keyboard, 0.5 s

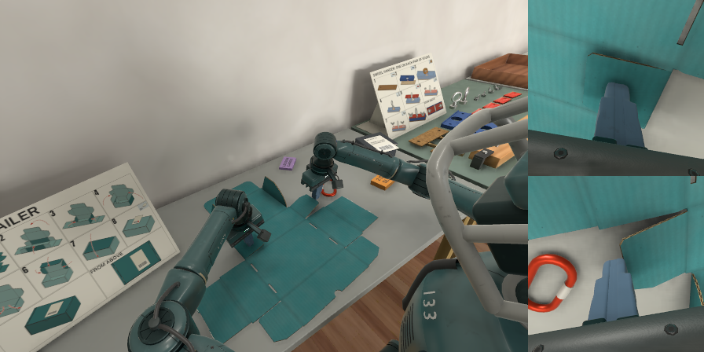R 116 591 684, -8 98 15, -80 3 -60, 0. L -103 611 523, 6 96 26, -80 20 -57, 0. Base. Camera 633, -6 59 81, 100 10 0

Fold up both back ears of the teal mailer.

R> a19 r26 s14 k4 q1 j6
